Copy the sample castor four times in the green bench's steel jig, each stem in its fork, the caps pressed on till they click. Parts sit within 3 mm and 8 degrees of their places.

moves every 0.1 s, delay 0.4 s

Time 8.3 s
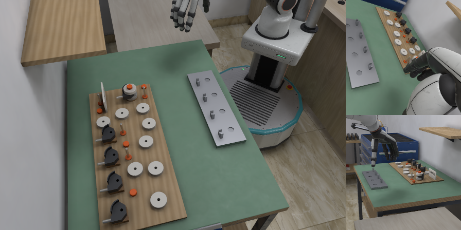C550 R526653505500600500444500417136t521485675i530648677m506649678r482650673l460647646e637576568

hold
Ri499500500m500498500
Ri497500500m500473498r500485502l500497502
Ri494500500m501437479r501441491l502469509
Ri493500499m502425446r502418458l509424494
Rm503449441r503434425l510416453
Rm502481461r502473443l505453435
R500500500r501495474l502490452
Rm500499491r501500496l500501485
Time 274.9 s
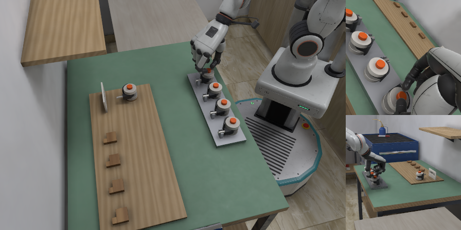C550 R536689467496600497427495432010t525543654i525587657m509562597r486559585l470557577e648578479

R500511501m500500503r500500503l500500502
R500514500m500500503r500501502l500500502
R501516500m500500503r500500502
R502518501m500500503
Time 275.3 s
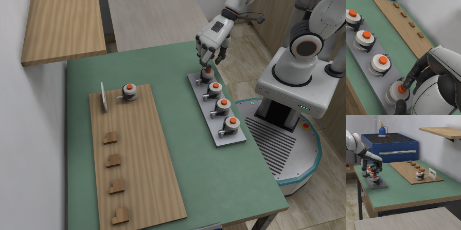C550 R541688472495600496426494433014t524541654i524591657m509562600r486557590l470555582e653579476

Ri499504505l500501501
R503514501i499505507
R503506501i498505508
R503498501i498506509
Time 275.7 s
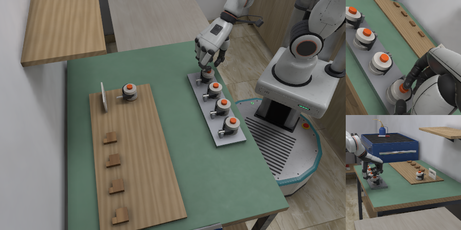C550 R541691471495600495426493433012t524542654i525588652m509562604r486557593l470555584e651578477

R502494501i498506508
R499492499i498506506
R490494491
R483497484i500499498
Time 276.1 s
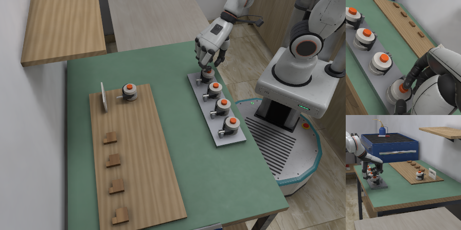C550 R541690472495600495426493433012t524542654i525589654m509562605r486557594l469556585e651578477

R487505487i501496496
R495511495i501497496
R500511500
R501507501i500499499
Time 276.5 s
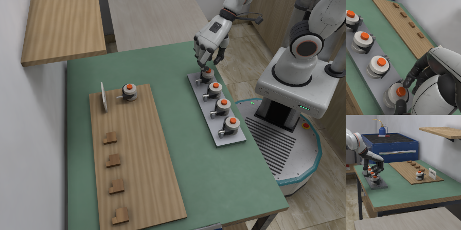C550 R539688469496600497426495433015t524542654i523595661m509562605r486557594l469556585e652579477

R500503500
hold
hold
hold
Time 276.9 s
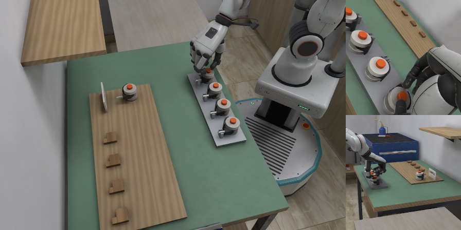C550 R536691467497600497426495433014t524542654i524592657m509562605r486557594l469556585e647577479

Rt500504500i501495500
hold
Rt500504500i501495500
Rt500498500i500495500
Ri500495500
Rt500500499i500499499
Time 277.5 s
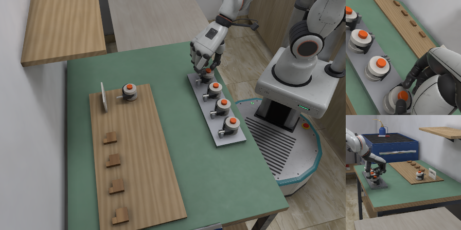C550 R536692467496600497426495433012t525543654i525590657m509562605r486557594l469556585e647577479

Rt500504499i500499499m500500497r500501497l501500497
Rt500503499i500500499m500499495r500500496
R500498500t500504500i500498500r500500496l501500496
R500496500m500500496r499501496l500501497
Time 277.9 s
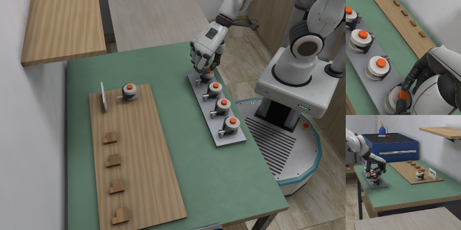C550 R536692467496600497426495433008t524543655i525584657m509562605r486557594l469556585e647577479

Rm500501497l500501497
Rt500503499i500497498m500501497r500501498
Ri501496498
Rr500501499
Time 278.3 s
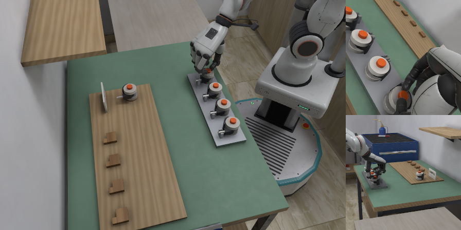C550 R536692467496600497426495433006t524545654i525584657m509561601r486557590l470556581e647577479

Ri500498499
R500500500t500501500i500499500
R500501500t500499500i500501500r500499501
Rt500498500i500502500
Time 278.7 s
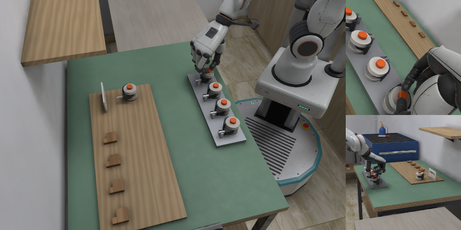C550 R536691467496600497426495433006t524546655i525584657m509562597r486558587l470557579e647577479

R500499500t500498500i500502500
R500492500t500498500i499503500
R500483500t500495500i499507500m500500502r500500501l500500501
R500472500t499489501i498511499m500500503r500500503l500500502
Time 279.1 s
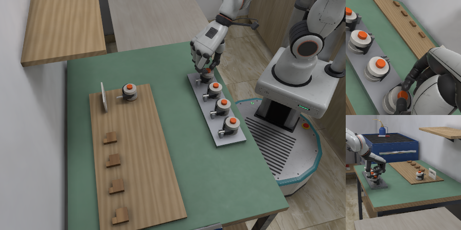C550 R536691467496600497426495433007t524545655i525584657m509562597r486558587l470557578e647577479

R499464499t498486506i498514503m499500506l501498504
R496458499t495487514i497516513m499500506r500500503
R493456498t496491514i499508512r500500503l500500503
R487463496t497497507i500503507m500500502r500500503l500500502
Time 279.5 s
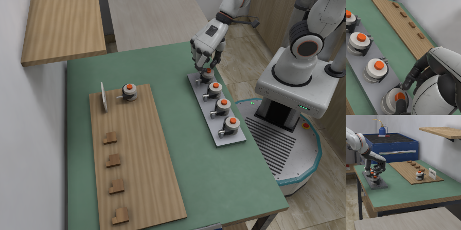C550 R536688467496600497426495433012t524542655i525589657m509562597r486557587l469557579e649578479

R483474495t498498502i500502503
R481487495t500500499
R483496495t502500499
R490500497t503500500
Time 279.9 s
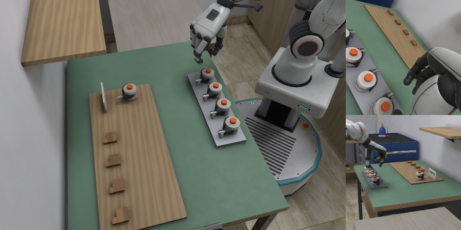C550 R535671467496600497426495433039t520525669i522608669m509562604r486557592l470555583e656579478

hold
hold
hold
hold
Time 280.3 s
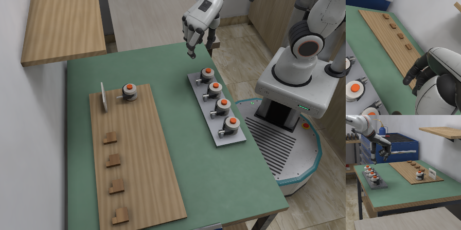C550 R527663465497600497426496433040t519524670i522610672m509562605r486557593l470555584e650578480

hold
hold
hold
hold
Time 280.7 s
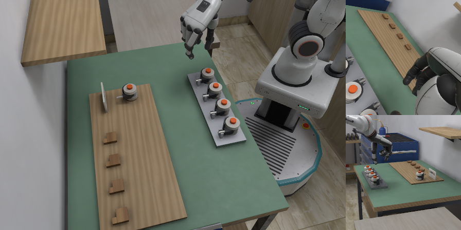C550 R526663465496600497426495433041t521524670i522610672m509562605r486557593l470555584e649578480

hold
hold
hold
hold
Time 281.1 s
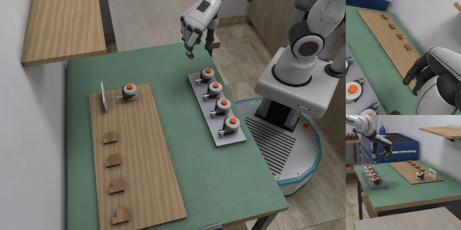C550 R526663465496600497426495433041t522524670i522610672m509562605r486557593l470555584e649578480

hold
hold
hold
hold
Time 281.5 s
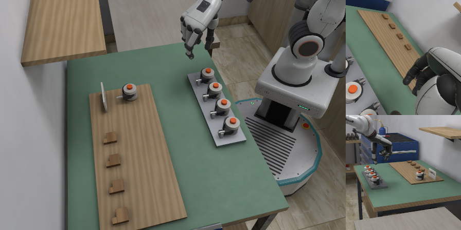C550 R527663465496600497426495433041t522524670i522610672m509562605r486557593l470555584e649578480

done
